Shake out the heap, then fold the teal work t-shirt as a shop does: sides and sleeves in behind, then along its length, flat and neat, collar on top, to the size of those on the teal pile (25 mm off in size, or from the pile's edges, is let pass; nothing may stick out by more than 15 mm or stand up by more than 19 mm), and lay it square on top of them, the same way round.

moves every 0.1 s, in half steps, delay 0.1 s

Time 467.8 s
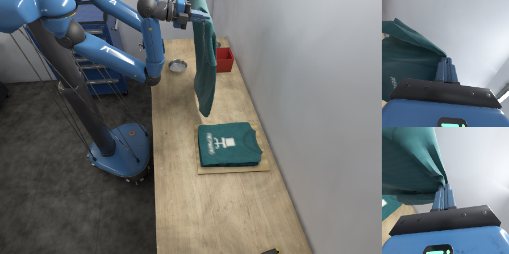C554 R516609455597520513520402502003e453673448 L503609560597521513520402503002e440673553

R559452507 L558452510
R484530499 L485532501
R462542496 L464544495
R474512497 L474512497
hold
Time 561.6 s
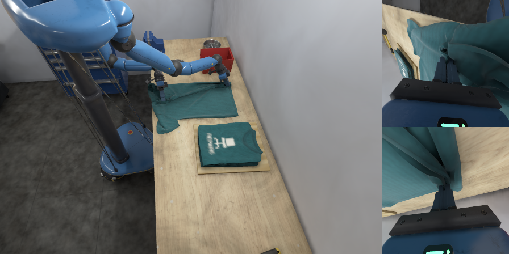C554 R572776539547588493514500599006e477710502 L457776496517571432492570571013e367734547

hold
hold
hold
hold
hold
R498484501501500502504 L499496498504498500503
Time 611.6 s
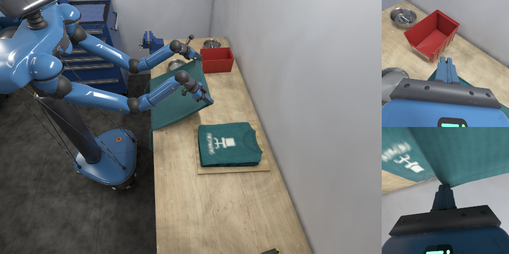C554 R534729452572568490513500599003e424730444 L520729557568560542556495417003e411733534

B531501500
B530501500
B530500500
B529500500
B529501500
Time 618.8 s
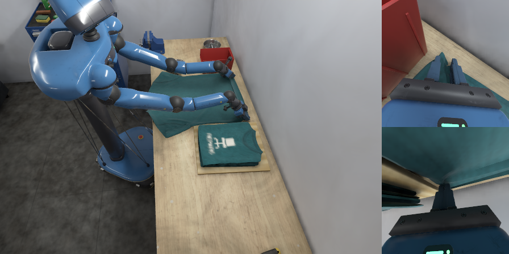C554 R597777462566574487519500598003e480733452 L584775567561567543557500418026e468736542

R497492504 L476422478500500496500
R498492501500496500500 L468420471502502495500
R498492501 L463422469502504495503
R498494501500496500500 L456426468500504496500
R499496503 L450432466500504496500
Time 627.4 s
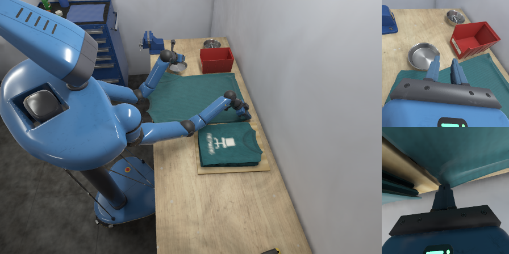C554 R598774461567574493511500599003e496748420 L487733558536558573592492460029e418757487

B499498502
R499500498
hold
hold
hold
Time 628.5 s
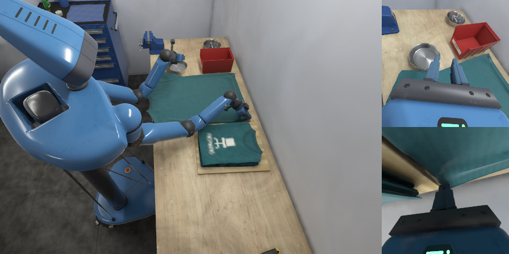C554 R598774461567574493511500599003e496748420 L486731558536557573592492461029e418756486

Re496476495 L497470499e497470499
Re496472495 L497466499e499466498
Re496470495 L499464498e500464500
Re496470497 L500460500e500462500
Re496468497 L500460500e500460500
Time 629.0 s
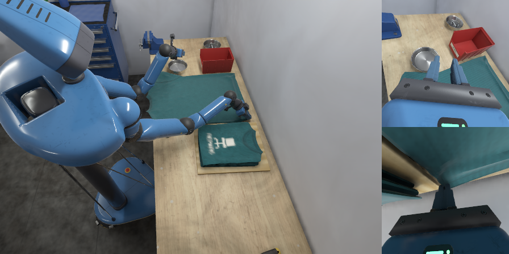C554 R598774461567574493511500599003e495741419 L486722558536558573592492461029e418747486

Re496468497 L500464500e500462500
Re497470499 L500468500e499466498
Re497474499 L499472498e500472500
Re499480498 L499476498e500478500
R499498498 L500484500e500486500
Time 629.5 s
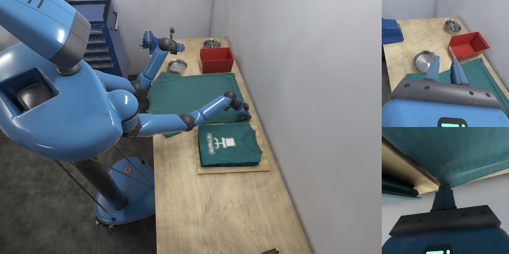C554 R598774461567574493511500599003e495732419 L486713558536558573592492461029e418738486

hold
R500498500
hold
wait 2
L498508492495506498500
L497520484491512495500
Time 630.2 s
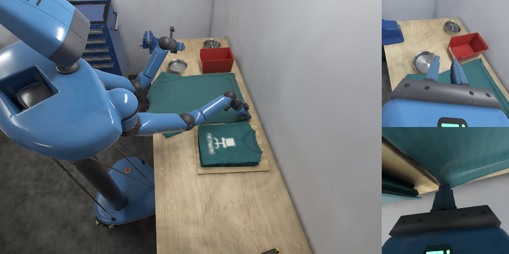C554 R598774461567574493511500599003e495731418 L486712558536558573592493461029e418736486

L497530475486518494500
L495536467480522492500
L492536461479526493500
L491532458479526493500
L489526454480528490500
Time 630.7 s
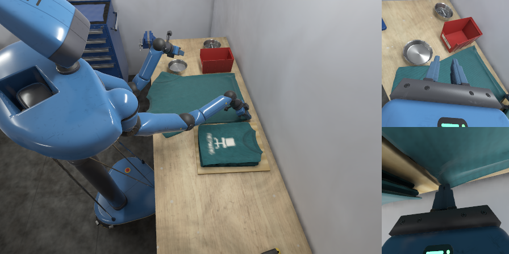C554 R598774461567574493511500599003e495731418 L485720550551565557583481447029e411742487

L486524449482528491500
L483520446482528491500
L481516443482528491500
L477510440484530490500
L475506439484530490500
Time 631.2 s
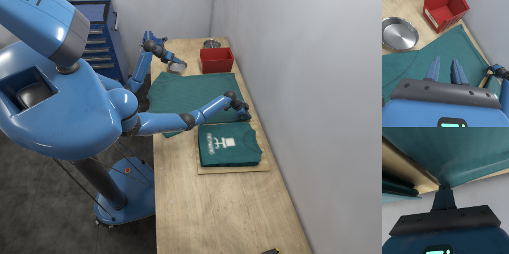C554 R598774461567574493511500599003e495731418 L481726536568567529564464433029e401749486

L471502436487530491500
L468498435487532491500
L467498432487532491500
L461498430488530488500
L459496429489532487500
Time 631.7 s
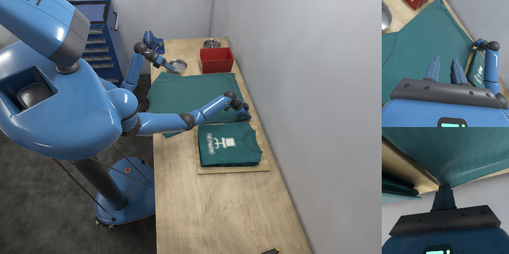C554 R598774461567574493511500599003e495731418 L473727518579562499539450423029e392754484

L457492430490532489500
L452488430492532488500
L451486431492532488500
L457488443494526492500
L468492458496518495500
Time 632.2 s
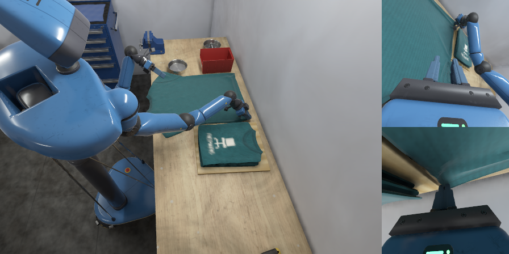C554 R598774461567574493511500599003e495731418 L460725499581551471510440420029e383759480

L484496477496510497500
hold
hold
hold
hold
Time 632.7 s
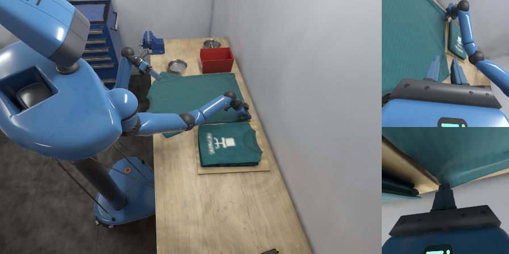C554 R598774461567574493511500599003e495731418 L456724493579549463501438421029e381760479

hold
L503502496495496504500
L508508489489492510497
L514514484482488513500
L517518480479484517500
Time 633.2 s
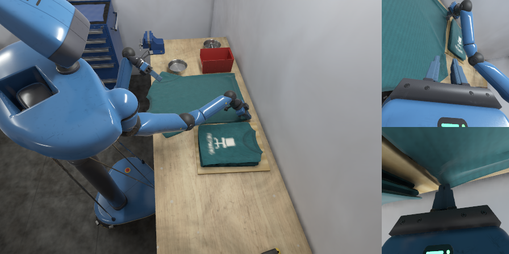C554 R598774461567574493511500599003e495731418 L458725492578550463507434425029e381760478

L516518479476484519500
L514520478476482519500
L514520478477482520500
L515518477478482519500
L515518477478480519500
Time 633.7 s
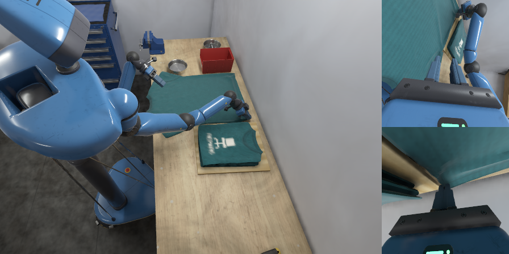C554 R598774461567574493511500599003e495731418 L462731486575556464531423445026e383761474

L514520478478480519500
L513520476478480519500
L513520476478480519500
L511520477480480519500
L510522475480478519500
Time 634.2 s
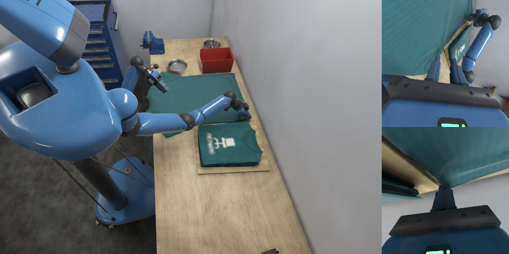C554 R598774461567574493511500599003e495731418 L466736480570562466555422470026e384762470

L510522475480478519500
L510520475480478519500
L507518474480478519500
L506520475482476518500
L506520475482476518500
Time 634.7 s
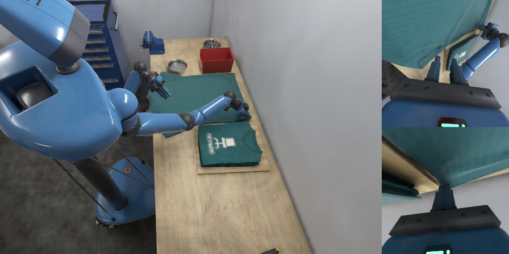C554 R598774461567574493511500599003e495731418 L469742473566568468571430498026e384762466

L507520472482476518500
L505520473484476517500
L503520474484474517500
L503520474484474517500
L503520474484474517500
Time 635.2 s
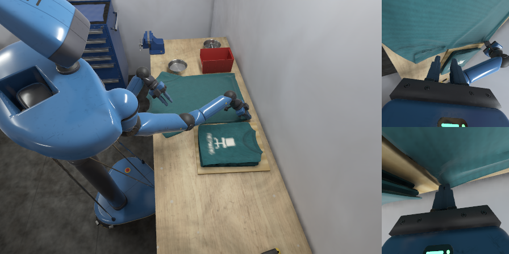C554 R598774461567574493511500599003e495731418 L470748465561574472579445527026e384763462

L500518473486474516500
L500518473486472516500
L500520473486472516500
L500520473486472516500
L498518474487470515500
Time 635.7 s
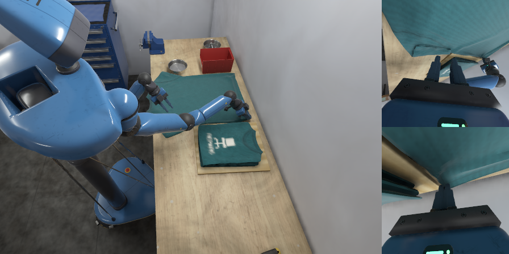C554 R598774461567574493511500599003e495731418 L471754458556579476575463555026e383764458

L498518474489470514500
L497518475488470512500
L494518474486470513500
L494518474488470512500
L495518476490470512500
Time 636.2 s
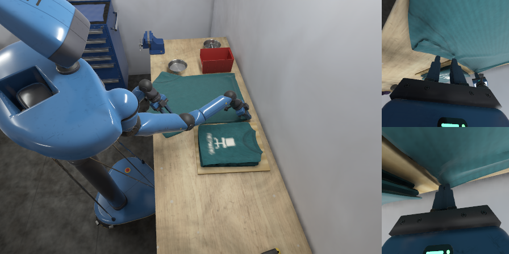C554 R598774461567574493511500599003e495731418 L470759451552584482559480578026e382764454

L494516474489468510500
L492516475489468510500
L492514475491468509500
L492514475491468509500
L490514476492466506500
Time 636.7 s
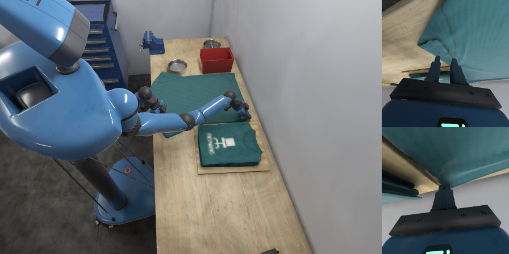C554 R598774461567574493511500599003e495731418 L468764444548587490534493594026e380765451

L489514478492468506500
L491512482494474505500
L494508487495482504500
L496502493496490502500
hold
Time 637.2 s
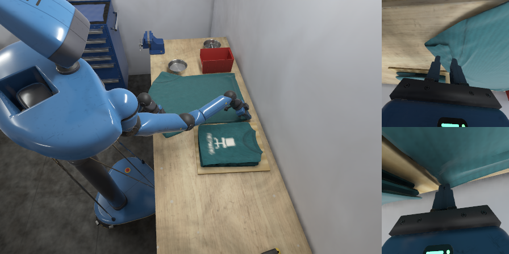C554 R598774461567574493511500599003e495731418 L466767439545589496509500600026e378765449

hold
L505512488502502504500
L512524479501502506500
L512530479501500506500
L508532485501500506500
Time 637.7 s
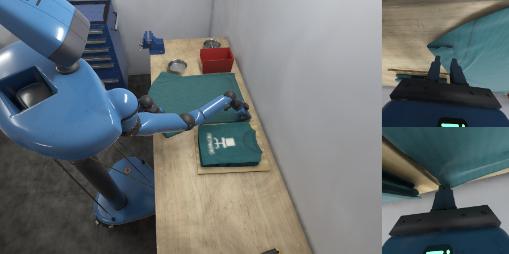C554 R598774461567574493511500599003e495731418 L468770436543590496510500600026e379765448

L505534491501500506500
L503532496500500504500
L501520497
L499506498500500500497
L498500501500500500509
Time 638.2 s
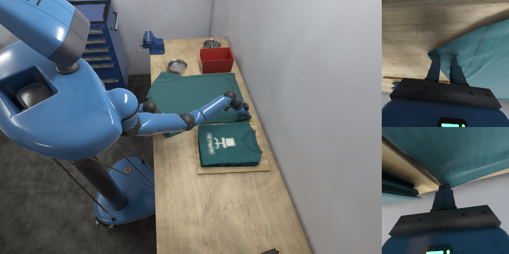C554 R598774461567574493511500599003e495731418 L469778435539592496510500600026e379765448

hold
hold
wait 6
L499500498
hold
L500502500500500500490
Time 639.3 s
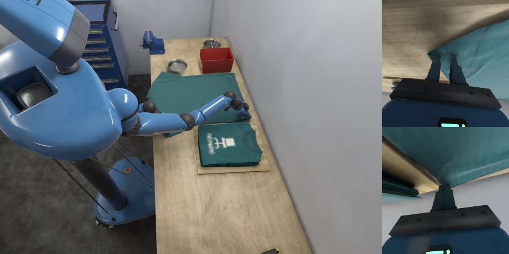C554 R598774461567574493511500599003e495731418 L469778435539592496510500600025e378765448

hold
hold
hold
L500500500
L500502500
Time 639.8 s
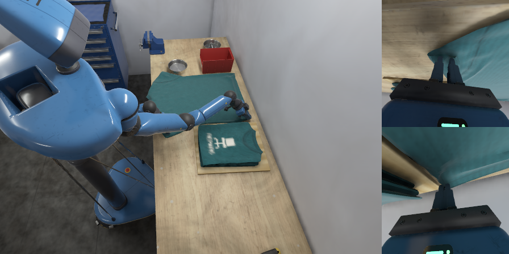C554 R598774461567574493511500599003e495731418 L469778435539592496510500600015e378765448

L500502500500500500494
hold
L499500498500500500497
L499502498
L500502500500500500507
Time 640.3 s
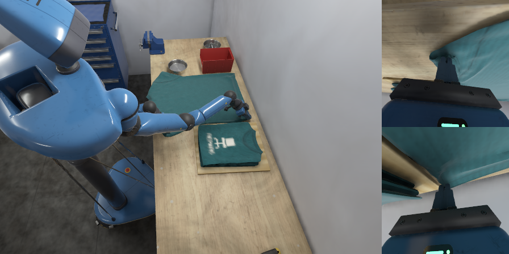C554 R598774461567574493511500599003e495731418 L469779435539592496510500600003e378765448

L500502500
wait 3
L500502500500500500497
hold
L500500500
hold
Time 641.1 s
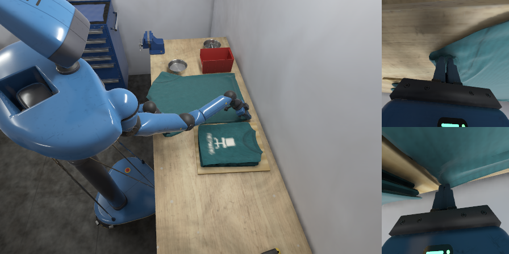C554 R598774461567574493511500599003e495731418 L469779435539592496510500600009e378765448

L500502500500500500509
hold
L500500500
hold
L500502500
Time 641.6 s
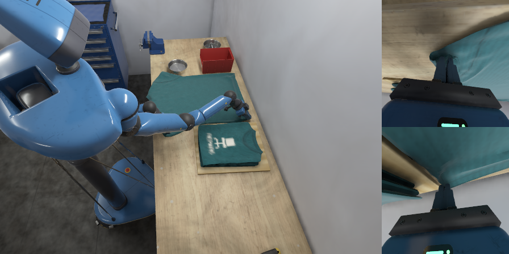C554 R598774461567574493511500599003e495731418 L469779435539592496510500600008e378765448

L500502500500500500495
hold
hold
hold
L500502500
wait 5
R500498500 L499492503499500498500
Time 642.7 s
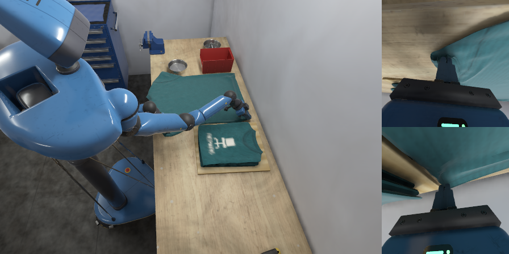C554 R598774461567574493511500599003e495731418 L469779435539592496510500600002e378765448

R500498500500498500500 L501478506500502496500
R501496502500496500500 L502462513500502491500
R500496504500494500500 L502450517499502489500
R501494506500492500500 L501448520498504487500
R499494507500492500500 L500450522497504486500
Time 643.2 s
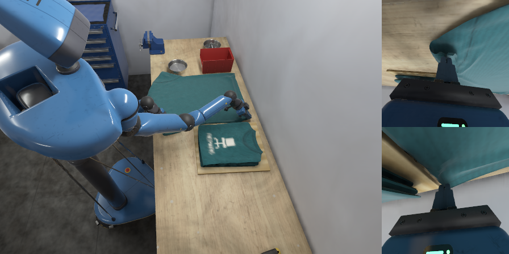C554 R598773462567574495507500600003e494731418 L469770438545589495511500599002e379765448

R500494509501490497500 L499452525497506486500
R500494513501490497500 L500452527498506487500
R501492515500490500500 L501452529498504487500
R500490518500490500500 L499452530498504487500
R498490519501490497500 L498454532498506487500
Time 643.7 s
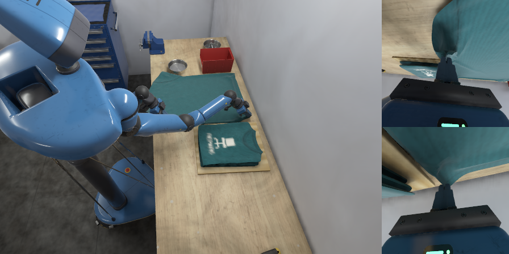C554 R599771465568574501498500600003e494732418 L469757445556582491516500599002e380765451

R499488521501488497500 L498456532499506489500
R498484523499486498500 L498458532497504490500
R498480528499486498500 L499458534497504490500
R498478532501486497500 L498460537497504490500
R498474537501486497500 L497460539497504490500
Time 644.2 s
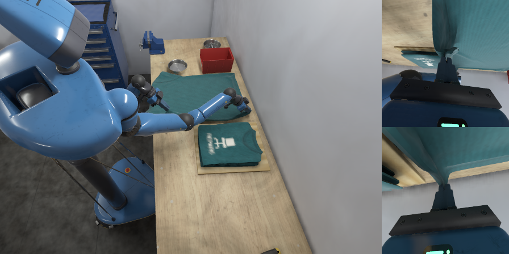C554 R598767472569572510486500599003e494731419 L468745454564576486521500598002e383764454

R497472539501486497500 L497460539497504490500
R497470539501486497500 L498462537500504491500
R496476533502488499500 L497470530501504493500
R497480526500492500500 L498480523499502494500
R500488513500496500500 L499490512
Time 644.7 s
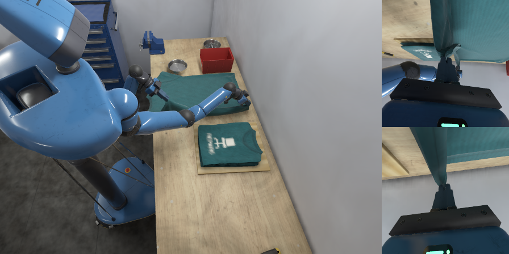C554 R597760482568571518474500597003e495728422 L468735464569570483525499597002e388762460

R499496503 L499496503
R499500498
hold
hold
hold
L500500500500502500500
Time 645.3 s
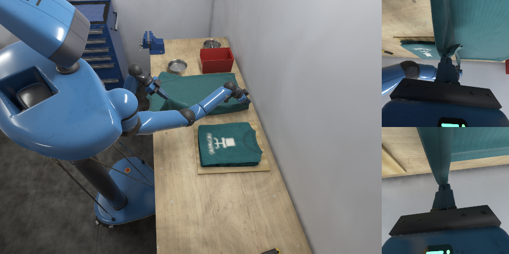C554 R597759483568571519473500596003e495727422 L468734465570570483524500597002e388762461

hold
R500500504499498498500 L498500505
R498504514499496498500 L496504515499500503500
R497508526501492497500 L496510529500502504500
R495514536501488497500 L495514540501504506500
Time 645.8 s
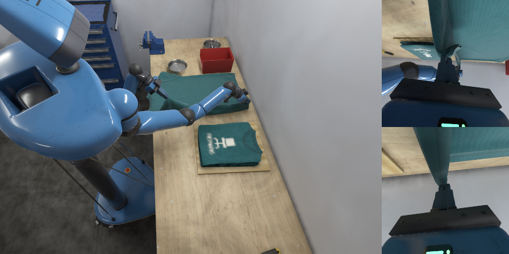C554 R597760485568570521471500596003e495726423 L467735467569570482525500597002e388762462

R493520541501486497500 L494520547502504508500
R493526541502486495500 L493528546503504510500
R492532539502486495500 L494534543504504509500
R493534537503484496500 L495538540504504509500
R495532531503484496500 L494540538504504509500
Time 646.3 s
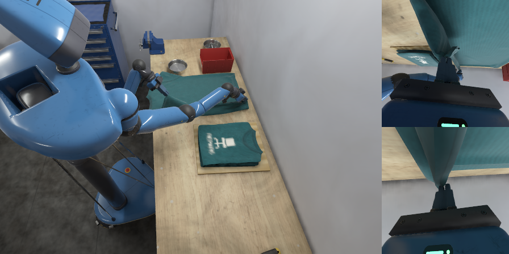C554 R595768497567567532457500590003e496722427 L466744481561577481530500596002e387761467

R494528523503484496500 L494542538503504510500
R494520516501488497500 L494542538503504510500
R497514508502494499500 L494540538504504509500
R500508504502496499500 L494540538504504509500
R500506500 L494540538504506509500
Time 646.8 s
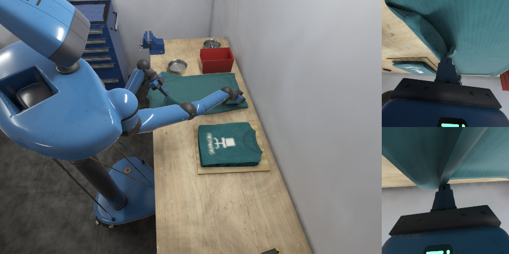C554 R594774501565565538449500586003e496719428 L465754490554582481533500594002e385762469

R498504501 L494540538504506509500
R498504501 L494540538504504509500
L496538538504504507500
R500502500 L496538538504506507500
L494540538504506507500
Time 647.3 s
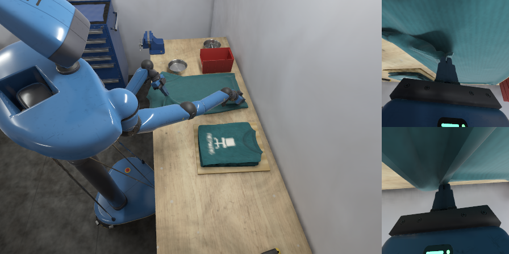C554 R594775501565565539449500586003e497718428 L463767502546587480539500592002e385761472

R500502500 L494540538504504507500
L494536534503502505500
L496528524502502504500
R499500498 L497516517
L497506508
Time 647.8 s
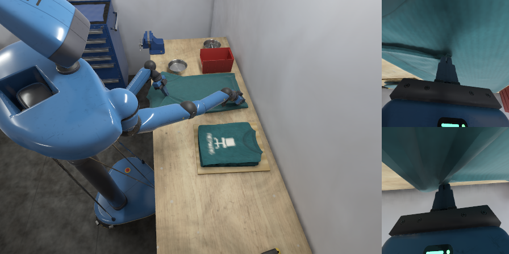C554 R594775502565565539449500586003e497718428 L462775510541589481541501591002e385760474

hold
L499500498501502502500
hold
hold
hold
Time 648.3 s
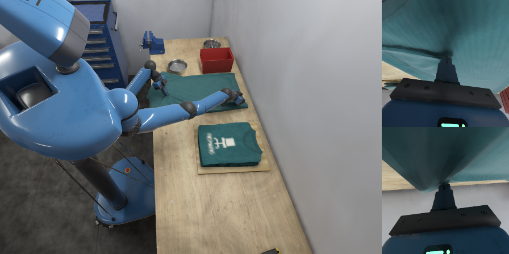C554 R594775501565565539449500586003e497718428 L462776510541589481542501591002e385760475

R500500500500500500525 L500498500500500500526
hold
R500498500
hold
hold
hold
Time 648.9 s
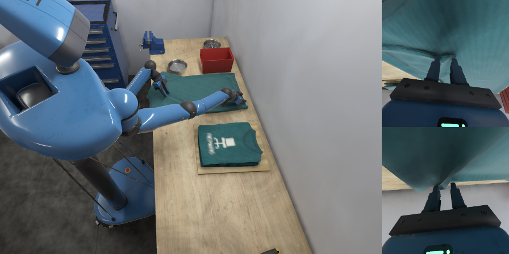C554 R594775501565565539449500586028e497718428 L462776510541589481542501591028e385760475

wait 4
R496482497 L500486500499496494500
R491462495498500501500 L500470500497490490500
R484442490 L498460496497486488500
R479428484498502501500 L496456491497484488500
R475426472499502503500 L491462478496482491500
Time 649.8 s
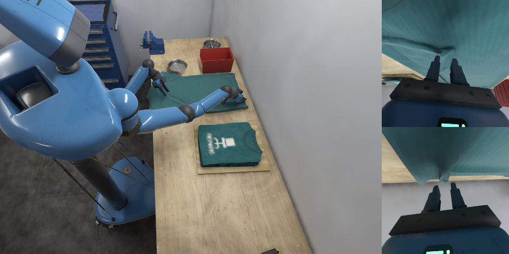C554 R592766500565566538449501586028e493727425 L462769510548586483534499594028e383761474

R475428463498500505500 L487468464497482495500
R477434453496500506500 L486476453500482496500
R475438450 L484482445498480496500
R472446447496500506500 L484486445499478498500
R468450444495500507500 L486490449501478502500
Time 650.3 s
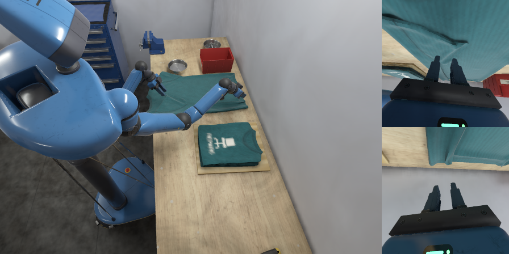C554 R586749490563569537449500586028e490734420 L459762500555583490518500598028e378764467

R468456440495500507500 L486494449499478503500
R468464438496500506500 L486496449499478503500
R472472447496500506500 L488498457499482503500
R478482460 L491500469499488503500
R489492478 L497500484
